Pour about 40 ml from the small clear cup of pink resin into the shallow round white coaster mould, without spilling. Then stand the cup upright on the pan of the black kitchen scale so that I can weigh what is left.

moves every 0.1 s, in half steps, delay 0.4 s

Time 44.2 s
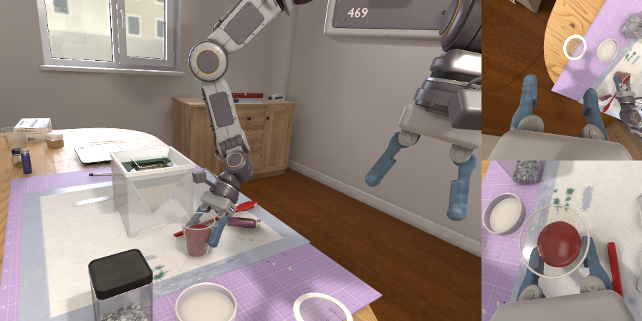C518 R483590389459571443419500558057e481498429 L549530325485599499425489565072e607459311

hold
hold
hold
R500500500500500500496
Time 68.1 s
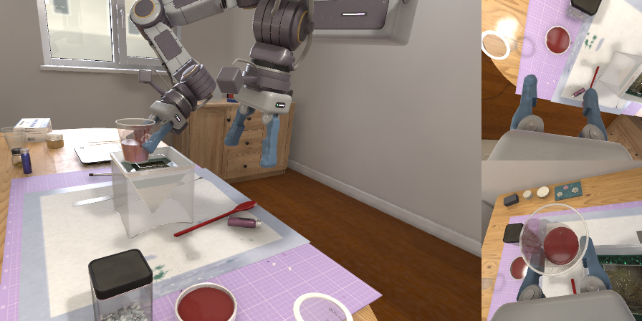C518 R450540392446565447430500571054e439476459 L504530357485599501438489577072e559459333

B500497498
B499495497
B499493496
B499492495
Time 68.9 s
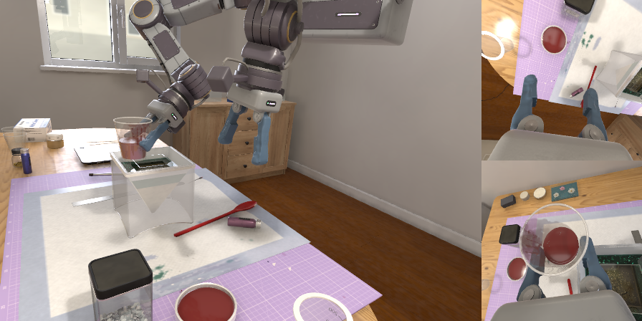C518 R448540396445565447431500572054e438476462 L500530360485599502439489578072e555459335

B499489493
B499489493
B499490493
B499491494
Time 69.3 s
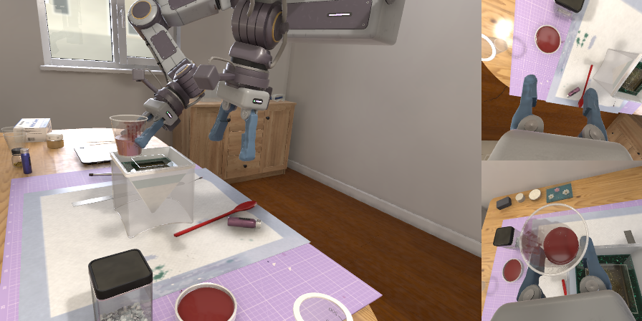C518 R444540400444565448432500574054e435476467 L496530363485599502440489579072e551459337

B499492495
B499494495
B500495496
B500496497
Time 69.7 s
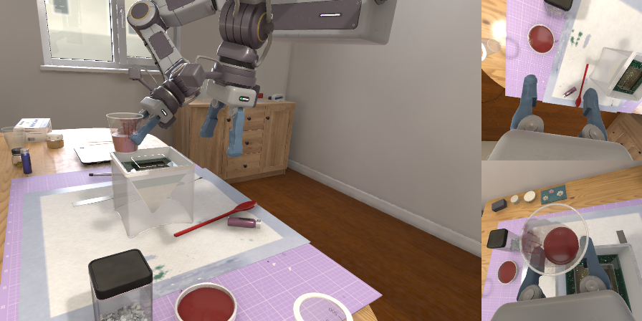C518 R440540406443565450434500575054e433476472 L491530368485599502442489581072e546459341

hold
hold
B500499499
B500497498
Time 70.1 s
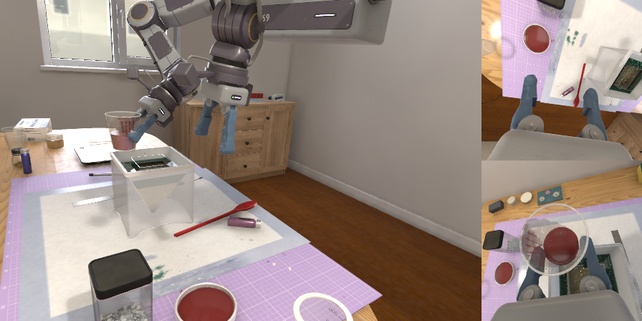C518 R438540409442565450435500576054e431476476 L489530370485599502443489581072e542459343

B499495497
B499493496
B499492495
B499491494
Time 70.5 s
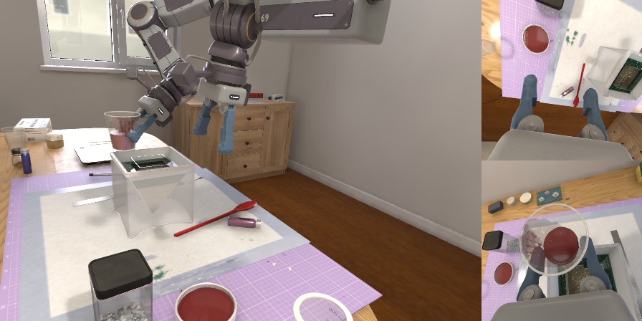C518 R438540409442565450435500576054e431476477 L488530371485599502443489582072e542459343

B499490493
B499489493
B499489493
B499489493
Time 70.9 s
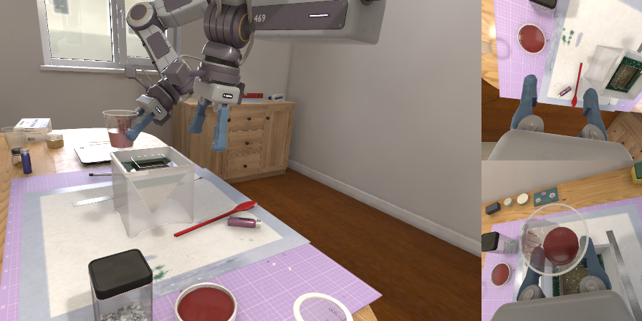C518 R435540413442565451436500577054e430476480 L485530374485599503444489582072e539459345

B499490493
B499490493
B499491494
B499492495
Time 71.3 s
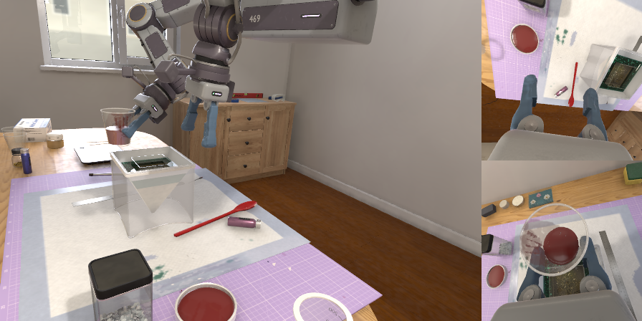C518 R432540418441565452437500578054e427476485 L481530378485599503446489583072e534459348

B499494495
B500495496
B500497498
hold
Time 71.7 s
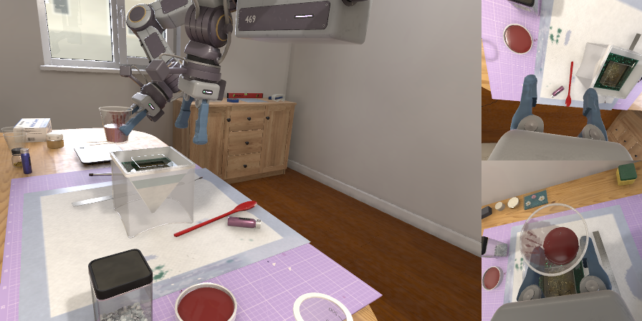C518 R428540423440565453439500579054e426476490 L477530382485599503447489584072e529459351

B500499499
B500498498
B499496497
B499495497
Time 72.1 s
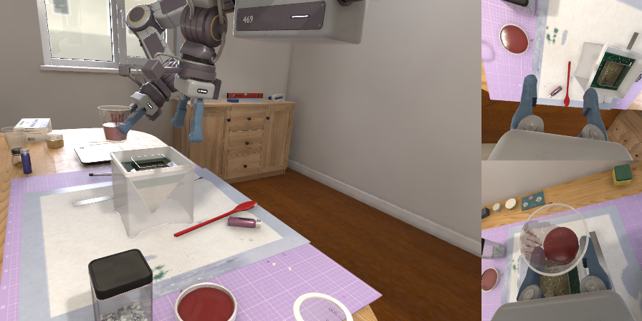C518 R427540426439565454440500580054e425476493 L475530384485599503448489585072e527459353

B499493496
B500492495
B499491494
B499490493
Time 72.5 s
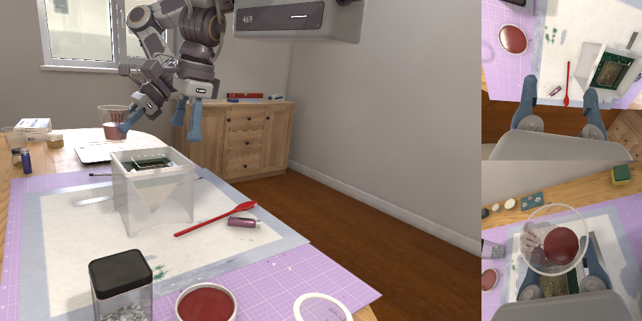C518 R426540427439565454440500580054e424476494 L474530385485599503449489585072e526459354

B499489493
B499489493
B499489493
B499490493
